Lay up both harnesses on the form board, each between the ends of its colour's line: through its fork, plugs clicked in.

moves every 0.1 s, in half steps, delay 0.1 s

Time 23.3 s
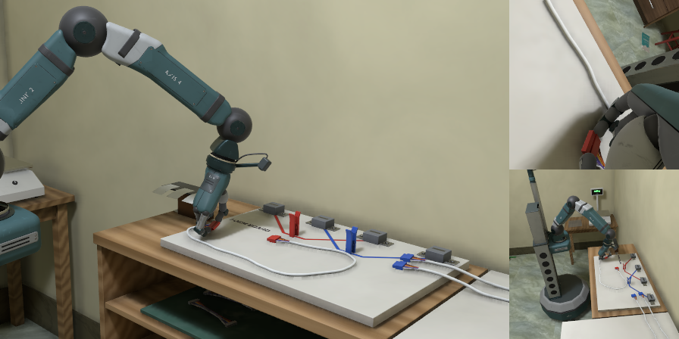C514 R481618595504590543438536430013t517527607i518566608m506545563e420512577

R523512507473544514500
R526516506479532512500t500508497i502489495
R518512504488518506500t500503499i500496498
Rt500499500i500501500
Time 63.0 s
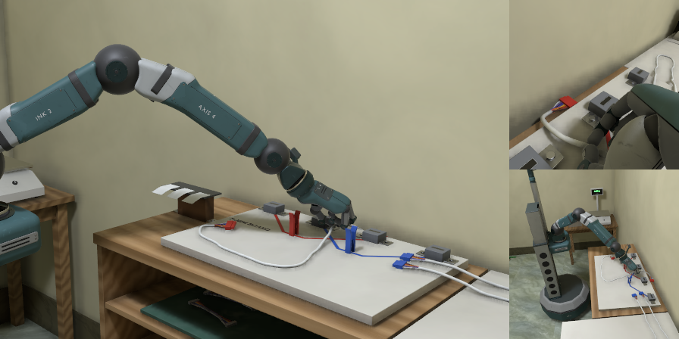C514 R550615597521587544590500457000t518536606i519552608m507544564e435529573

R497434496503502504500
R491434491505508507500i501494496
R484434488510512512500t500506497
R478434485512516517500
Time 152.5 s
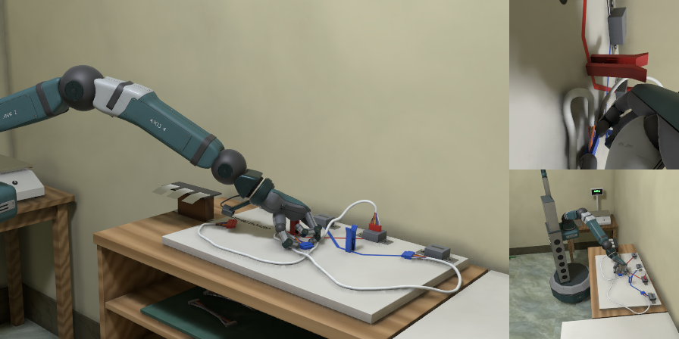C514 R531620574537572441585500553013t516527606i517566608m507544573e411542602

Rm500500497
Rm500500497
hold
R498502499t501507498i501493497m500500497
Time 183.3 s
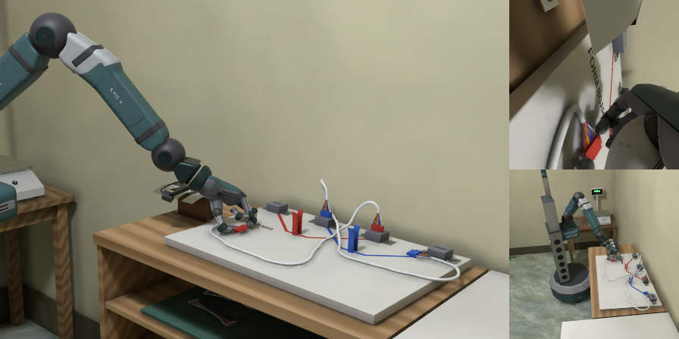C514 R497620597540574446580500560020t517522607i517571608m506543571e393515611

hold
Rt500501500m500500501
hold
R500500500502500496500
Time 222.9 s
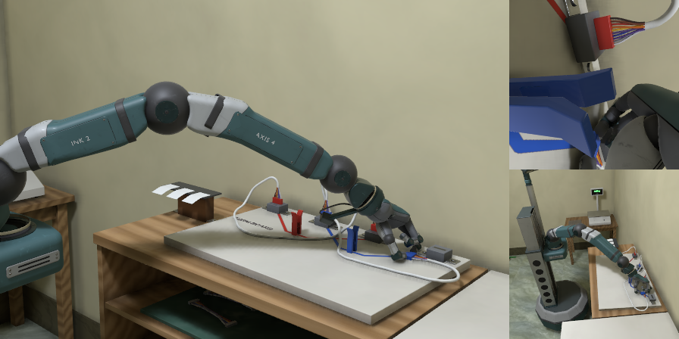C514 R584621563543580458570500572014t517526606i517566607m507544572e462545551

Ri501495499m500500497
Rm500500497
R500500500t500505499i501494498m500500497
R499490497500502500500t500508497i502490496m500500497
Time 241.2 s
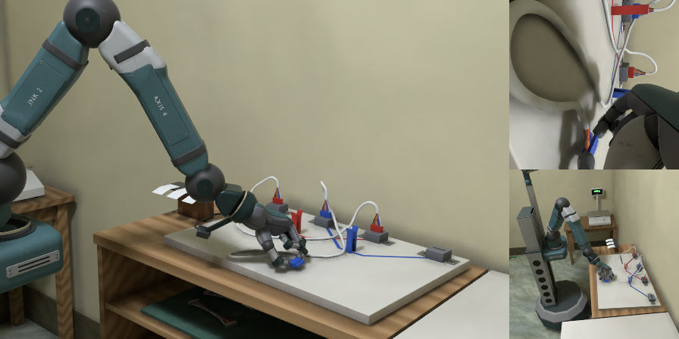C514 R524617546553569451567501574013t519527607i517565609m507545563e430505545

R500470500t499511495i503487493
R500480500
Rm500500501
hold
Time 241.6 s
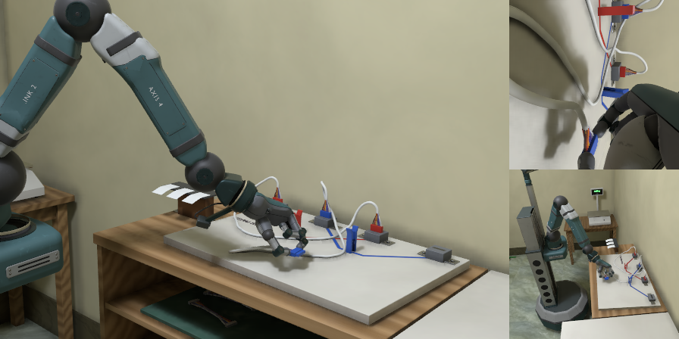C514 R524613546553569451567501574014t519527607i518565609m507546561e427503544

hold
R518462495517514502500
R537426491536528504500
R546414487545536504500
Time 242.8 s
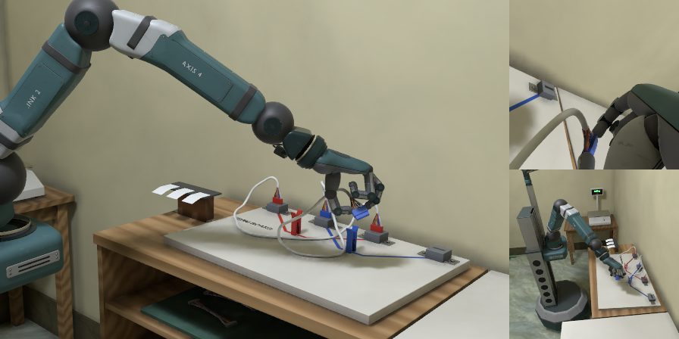C514 R552590539529595489595472511014t518527607i518565609m507546562e432506540

R574508494547538500500t500520490i503479486
R566512505547536498500t501522488i500477484
R561516516547536498500t502525486i499475482
R554520526549536499500i502475482
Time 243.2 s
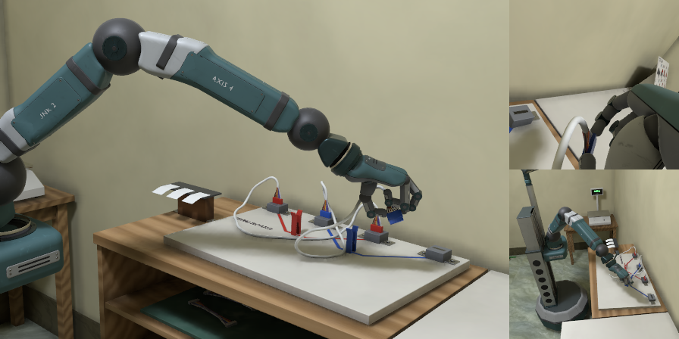C514 R570592540529594518593477470013t518527607i520565609m507545562e444516539

R548524534548534501500
R544524537547532500500t502524487
R542526538542528500500
R539528534533522500500t502526486i504474483
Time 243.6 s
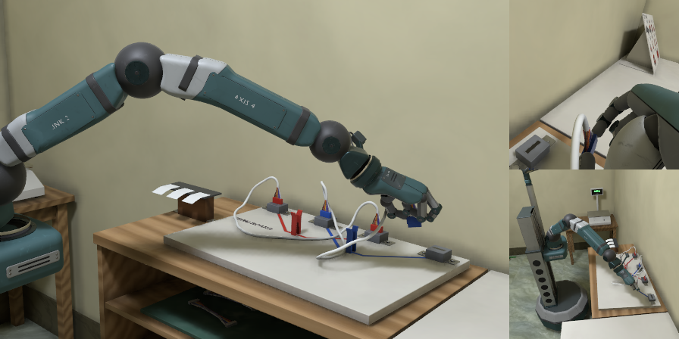C514 R580596547535585540583491445013t518527607i519565609m507545562e452526540

R535528533526516501500
R534528532518510500500
R533528529513506500500
R531532528512506499500t501524487i504476484
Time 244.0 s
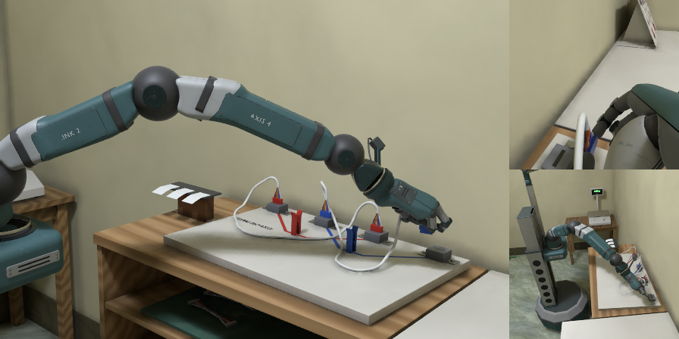C514 R589602555540576552575505434013t519527607i518565609m507545562e459537543

R531530528512506499500t501522489i504478486
R531530528511506501500
R529528527509504500500t501518492i503481490m500501499
R519518516505502498500t500516493i503483491
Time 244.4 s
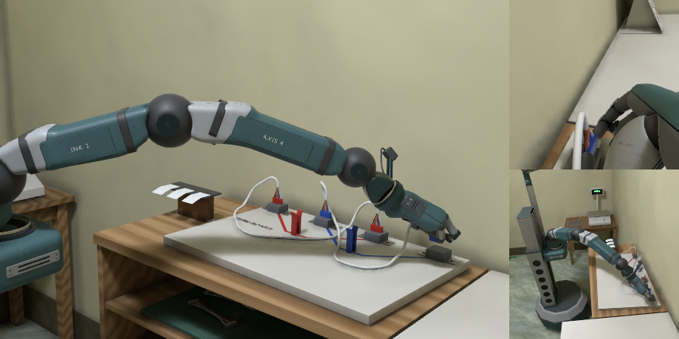C514 R596609561542571556572511432013t519527607i517565609m507545562e464549545

R506506505503502499500t500513494i502485492
R498498499m500500501
hold
Rm500499501
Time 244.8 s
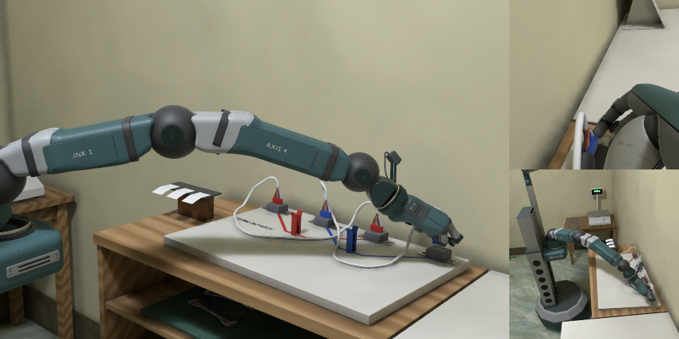C514 R597610563543570557572512431014t519527607i517565610m507546562e466555546

R500500500
R502506501495496496500
R503510504490492493500
R503512504494494495500
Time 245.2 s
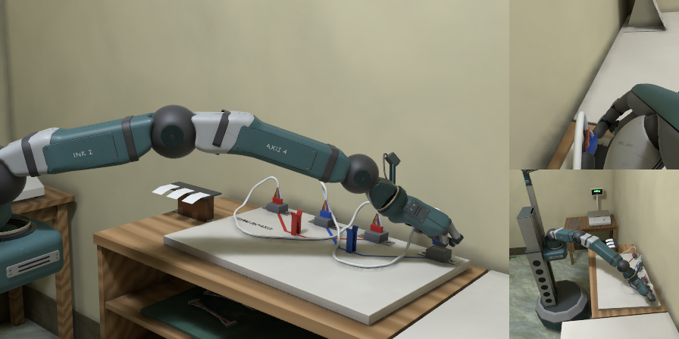C514 R597611563543570557573511432013t519527607i517565610m507545563e466555546

R501510503
R500508500
R500506500
hold
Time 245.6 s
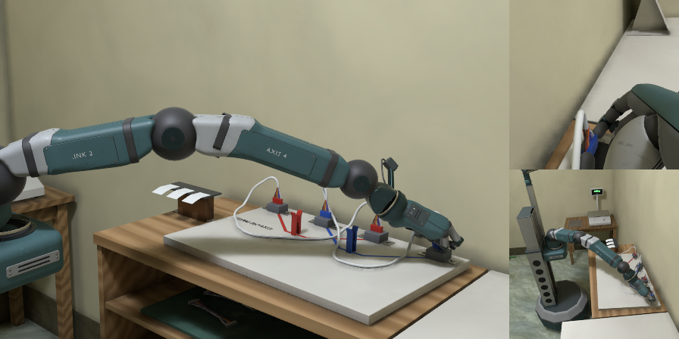C514 R598613563543571556575507434013t519527607i517565610m507545563e466556546

Rt500515493i503484491
Rt500517492i504482489
Rt500520491i504479488
R500502500t501523488i504476485
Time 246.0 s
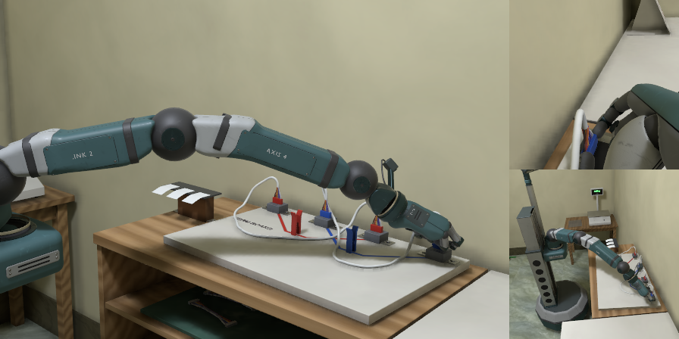C514 R597613563543571556574507434013t519527607i519565610m507545563e466556546

R500504500t501526487i503475483
R500508500t501527486i503474482
R500514500
R497520501t501527485
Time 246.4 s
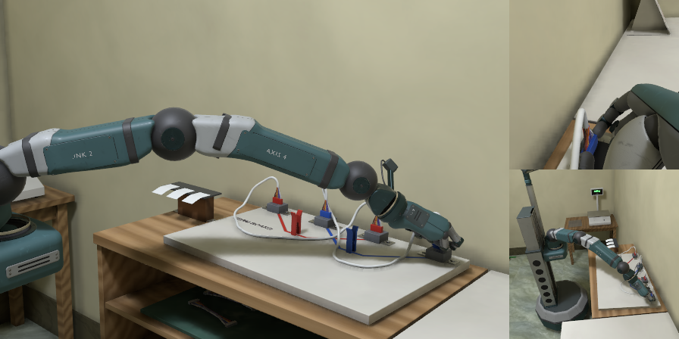C514 R598613563544571556574507434013t519527607i518565610m507545563e466556546

R497526501
R497530501
R498530499
R498532499
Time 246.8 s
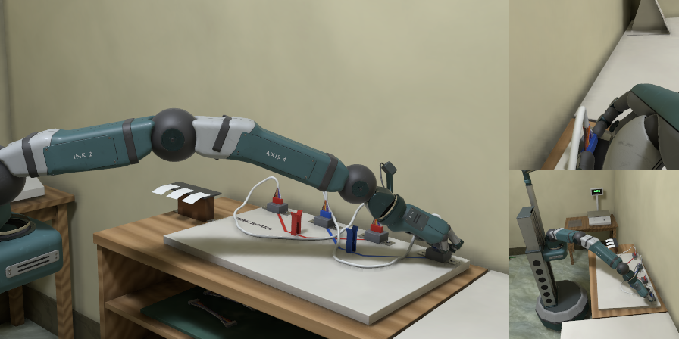C514 R597615563544570556575506434013t520527607i518565610m507545563e466556546

R498532499
hold
hold
R497522501
R497512501
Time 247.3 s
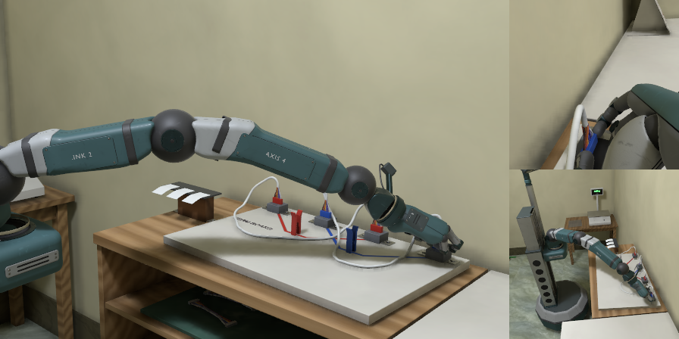C514 R597615563544570556575505434013t520527607i519565610m507545563e466557546

R497504501
R497496501
R498494499
R498496499500500500500
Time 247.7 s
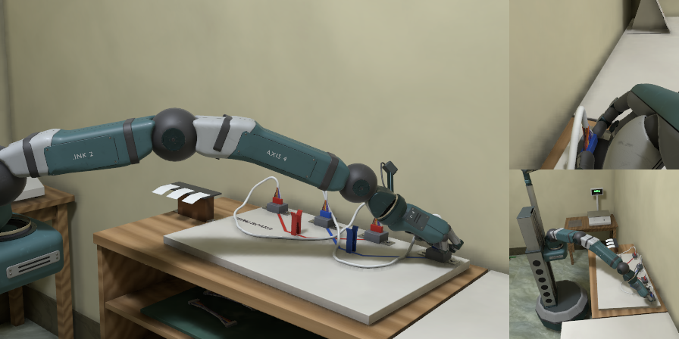C514 R597615563543571556575507434013t519528607i518565610m507545563e466556546

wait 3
R498498499i505473481
Rt500520490i503479486m500499503
Rt499507496i501493494m500499506
R498498499t497497500i498504497m500498508
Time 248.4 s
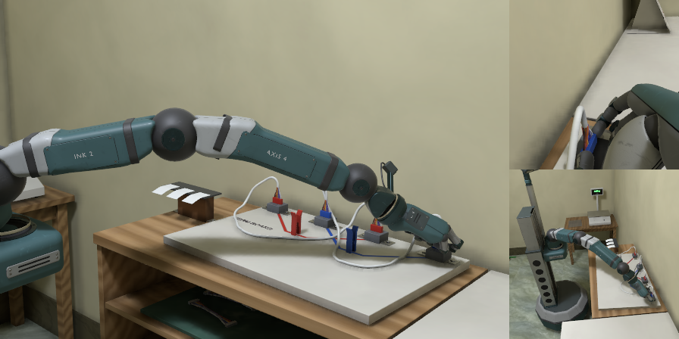C514 R597615563543571556575507434012t520528607i519565610m507545563e466556546

Rt497495500i497506497m500499508
Rt497494501m500500506
Rt499497499i499503500
hold
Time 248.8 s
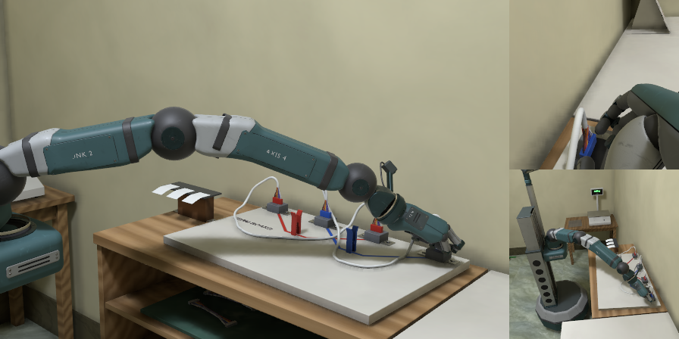C514 R597615563543571556575507434019t517523607i517571607m507543574e466556546

R498500499i500500501
R490498488500502500500
R478496476i500499500
R470492465500504500500
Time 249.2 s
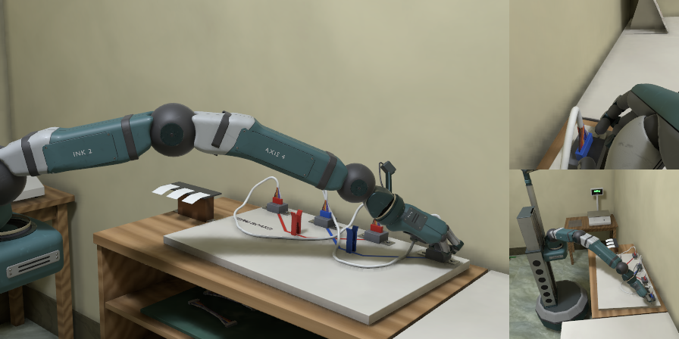C514 R596614561544571555574507433020t517523606i517571608m507543574e465554546

R466488461500504500500t500503501i500497500
R461480457495502502500t500505499i501495498m500500499
R457472455488496503500t500503500i500498500m499500500
R452458461472484507500t501505498i501494498m500500499
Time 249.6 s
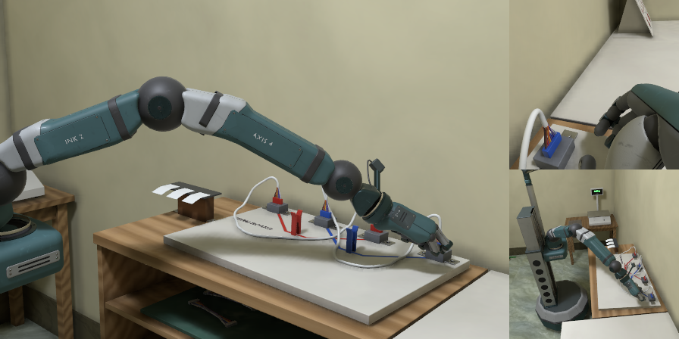C514 R588611552545572552573505432014t517526606i517567607m507543574e461541543

R449448473457470510500t500500501i500501501m500500501
R446444478450460511500t500503499i500496499m500500499
R444448482448456511500t500498501i500503501m500500501
R444460491447454508500i500502501
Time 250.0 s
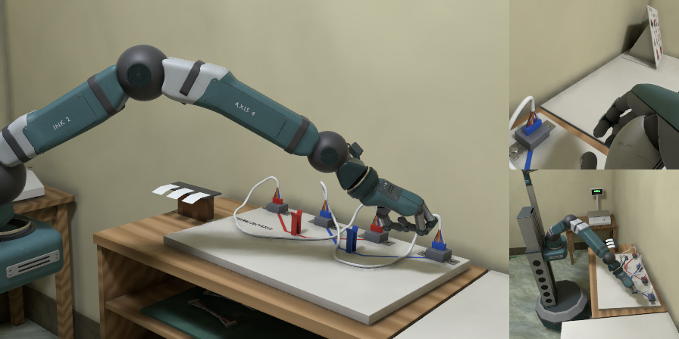C514 R576601546529589535587491451011t517529606i518565607m506543573e453528540

R442474501449452504500
R440488509449452500500
R441496511450452498500
R440500513451452496500
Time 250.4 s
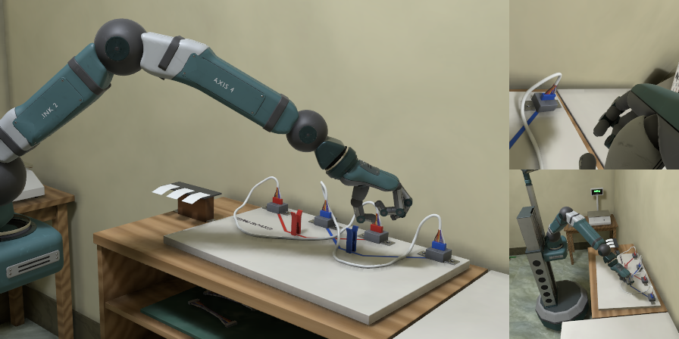C514 R563596545521598507597480489014t517526606i518568608m506543574e444516541

R438502514449452495500
R438502514449452495500
R438502514450452493500
R438502512448452493500
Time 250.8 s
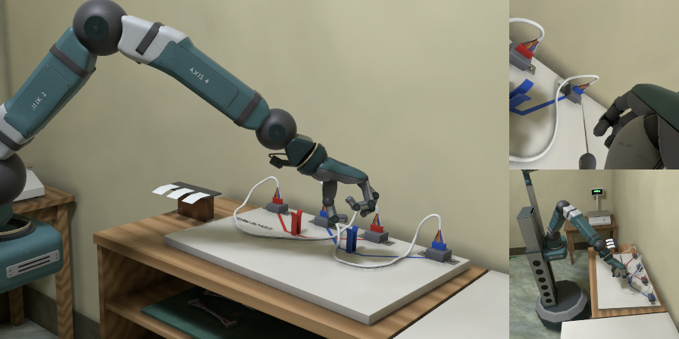C514 R552597546526595482594480527014t517526606i518568608m506543574e435508543

R436504513448452493500
R436506513448454493500
R440504509452458493500
R462502504470474497500
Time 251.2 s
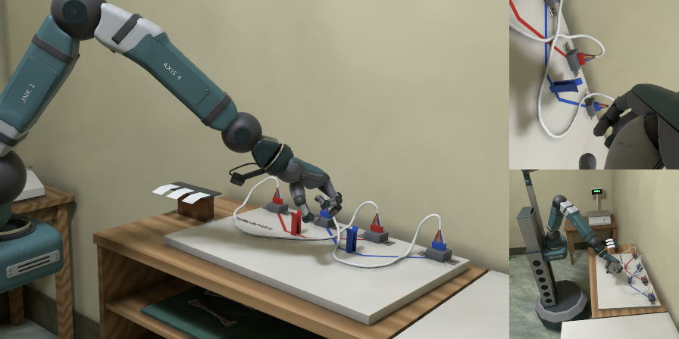C514 R537597548544579457574494566014t517526606i518568608m506543574e425502544

R486502502489490499500
R500502500
hold
R502502501503502504500t500501500i500499500
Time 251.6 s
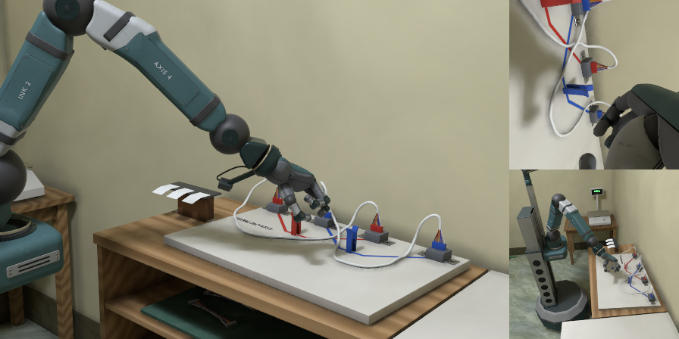C514 R534597549549574454569500572014t517526606i518568608m506543574e422500545

R513512506517514511500t500502499i500497499m500500499
R523524511533528518500t500503500i500497500m500501500
R527528513539534521500i500498499m500500499
R526530515538536523500t500500501i500500501m500500501
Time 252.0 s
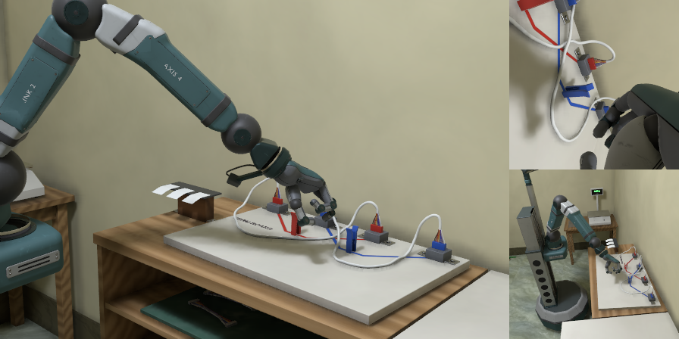C514 R537601550535585461578496562011t517529606i518565608m506544574e426502545

R526528515536538522500t500501499i500498499m500500499
R526530515536540522500t500499500i500500501m500500501
R524534514531536519500t501500500
R523538513525530517500t500500501m500500501
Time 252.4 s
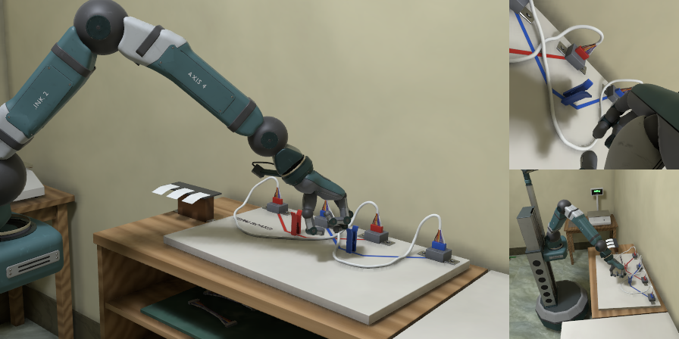C514 R541608554511597479593497536010t517529606i518565608m506543574e434508545

R516546512515520510500
R511552510507508503500
R506546505i500500499
R501536503500500500500t500505499i501494499
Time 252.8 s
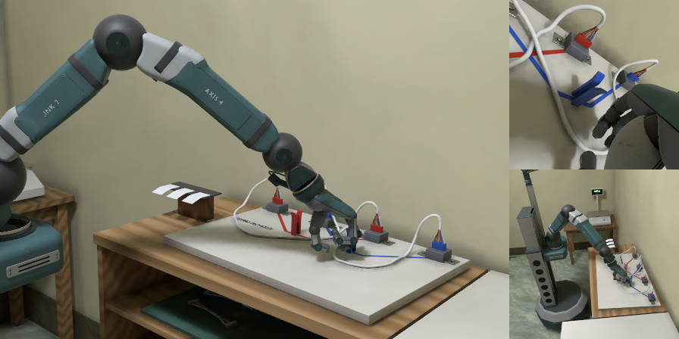C514 R544618557503599488597500524010t517529607i518565608m506543575e442515546

R499520502
hold
Rt500502500i500495500
R498500499
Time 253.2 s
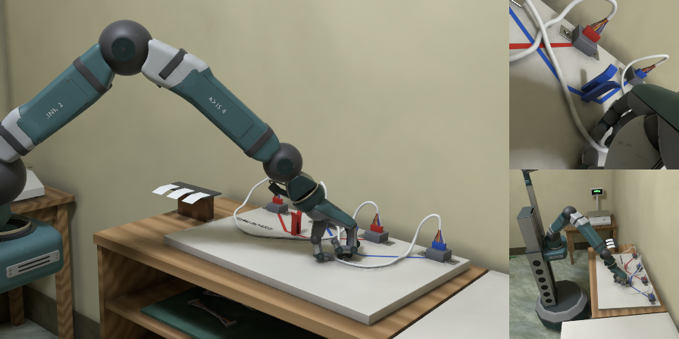C514 R544622557503599488597500524003t518533606i519560607m506543575e445517547

Rt500502500i500496500
Rt500503500i500495500
hold
Rt500503500i500495500
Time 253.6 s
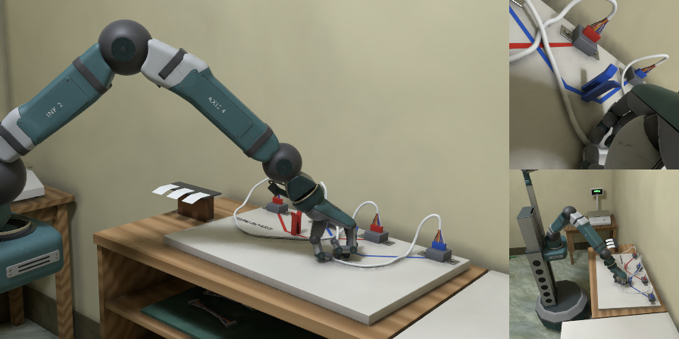C514 R544622557503599488597500524000t517536606i519554608m506543575e444517547

Rt500503500i501495499
Rt500504500
Rt500501499i500499499
Rt500504498i500496498m500500499
Rt500506496i501494496m500500497
Rt501507496i502493496
Rm500500497
Rm500500497
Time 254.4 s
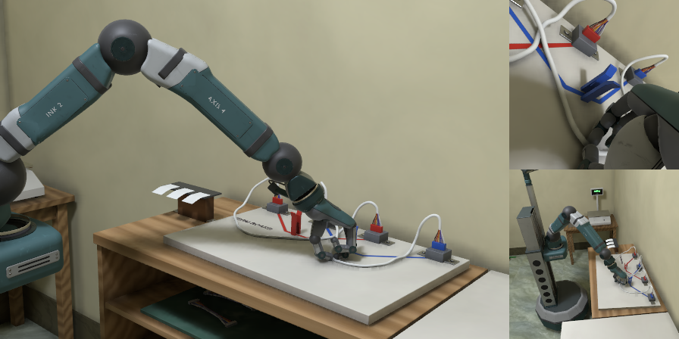C514 R544621557503599488597500524000t518537607i519553609m507543572e444517546

Rm500500497
Ri499493496m500500497
R500500500m500500497
R498486495m500500497
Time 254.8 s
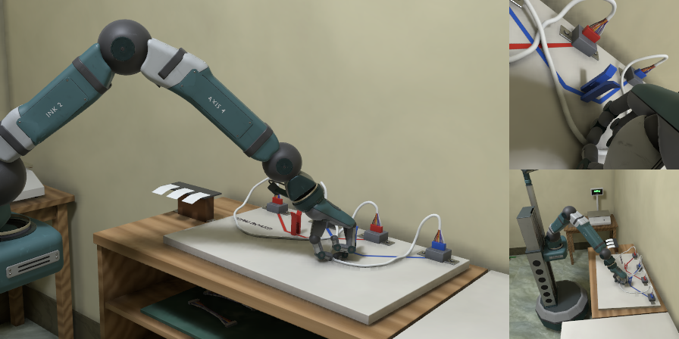C514 R544621557503599488597500524000t518537607i520552608m507544568e444517547

R495466491496498498500m500500497
R496444498492488494500m500500497
R501434507486478491500t500506497i501495497
R507440519480472490500t500504498i501496498m500501499
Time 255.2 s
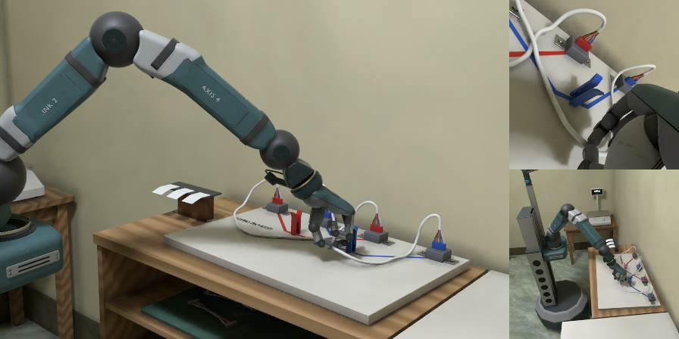C514 R544613556507598484595498530000t518537607i519552609m507544564e441514546

R513454528478466490500m500501501
R519476543476462486500m500500502
R523492553473458482500m500500502
R525502559471456482500
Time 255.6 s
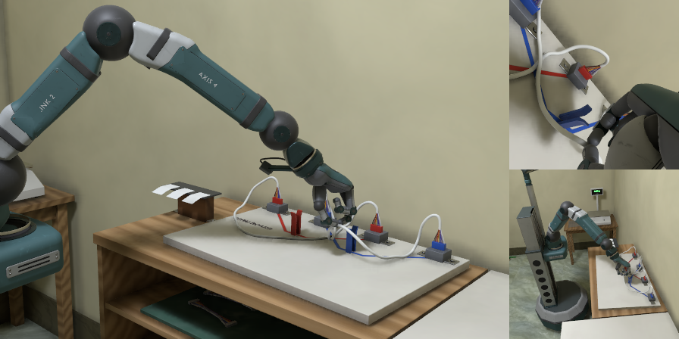C514 R547605563521593471584497554000t518537607i519552609m507544565e438511548

R524502556471460482500
R514502536483474489500t500505497
Rt500504498
hold
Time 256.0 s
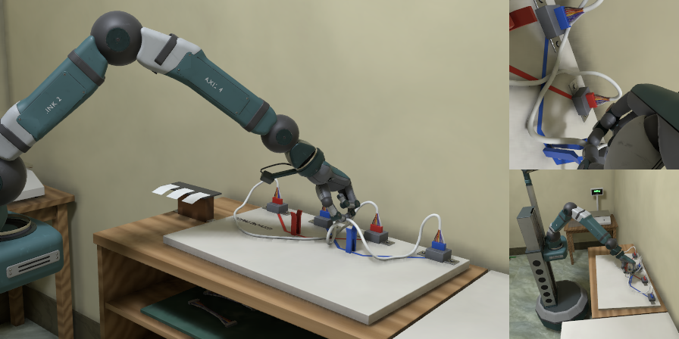C514 R552605571538585463569501573000t518537607i519552609m507544566e440513553

R499500502m500500501
hold
hold
R501516503
R503532504
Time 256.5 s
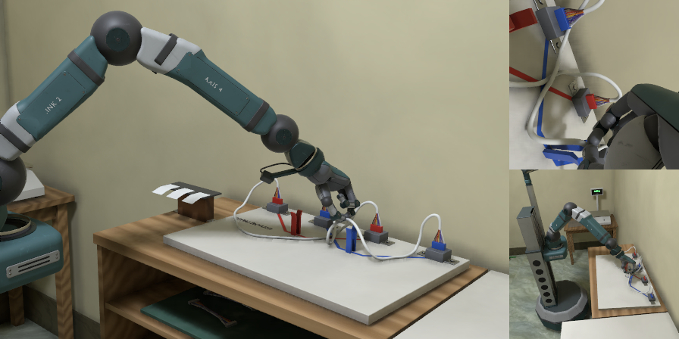C514 R552605572538585463569500572000t518537607i519552609m507544567e440513553

R503538504
R502536501
R500538500
R501538498
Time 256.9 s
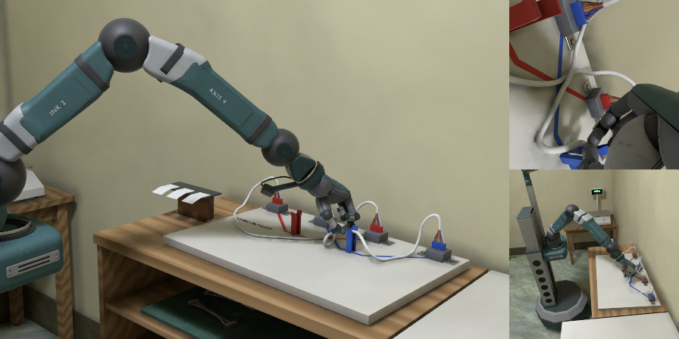C514 R553613572538585464569500573000t518537607i519552609m507544567e443516554

R499538497
R498536499
R500522500
hold
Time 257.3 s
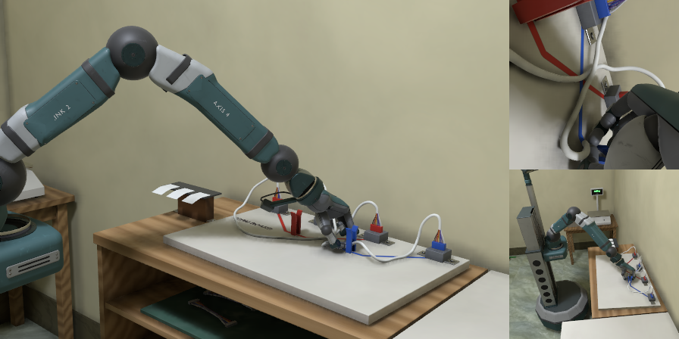C514 R553620572538585463569500572000t518537607i519552609m507544567e446520554

hold
Rt500505498
Rt500503498i500497498
Rt500498499i499505499m500499503
Rt499492500i498513499m500500502
Rt499490500i498515500m500498505
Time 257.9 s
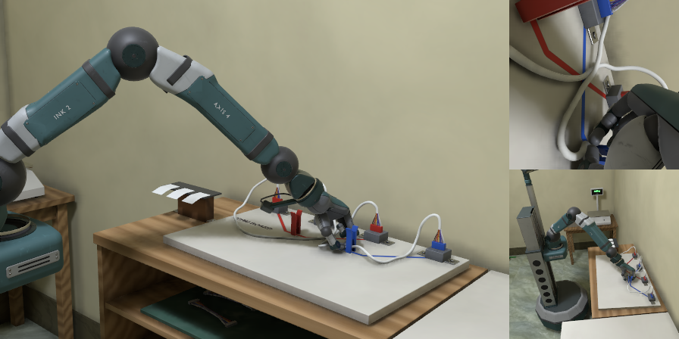C514 R552621572538585463569500572000t518536606i519555608m507544568e446520554

Rt500490500i499513500
Rt500496500i499508500m500500505
hold
Ri500499500
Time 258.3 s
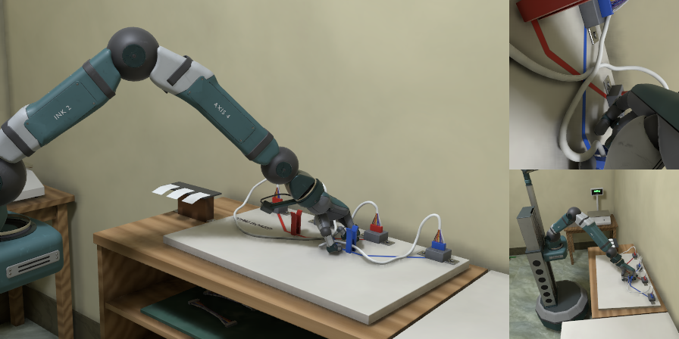C514 R552621572538585463569500572015t517526606i517570608m507543573e446520554

R496490503
R492472507500498500500
R485454508i500499500
R478440505500498500500
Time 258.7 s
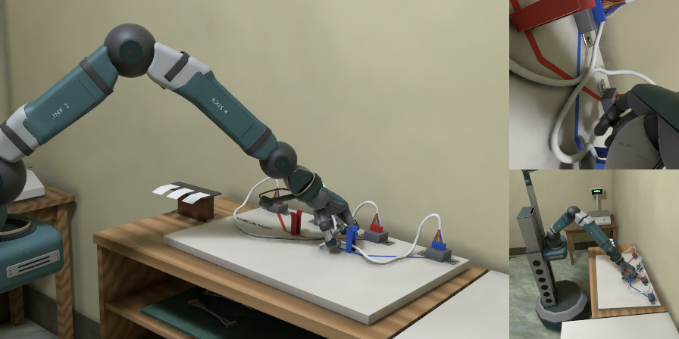C514 R551617573538585464568500573015t517526607i517568607m507543575e445519554

R471434504498498499500t500501500i500499500
R465436503499496497500t500503499i500497499m500500498
R449450509497494496500t500501500i500499500m499500500
R430472515495488493500t500503499i500497499m500500499
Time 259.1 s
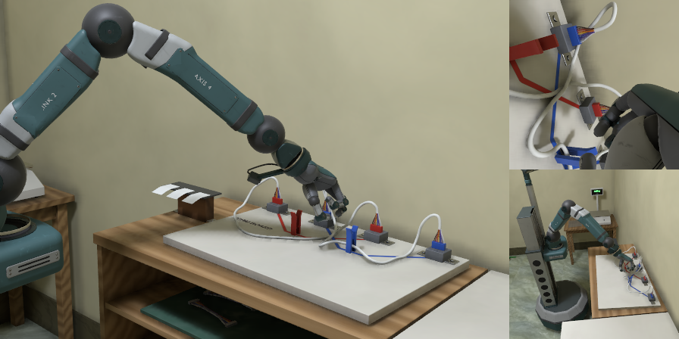C514 R545603574541584464567500575012t517528606i517567607m507543574e436510553

R416490522492484489500t500499500i500499500m500500501
R408498524492480489500t500502499i500497499m500500499
R403502526490480488500t500499500i500500501m500500501
R401504525491478487500t500500501
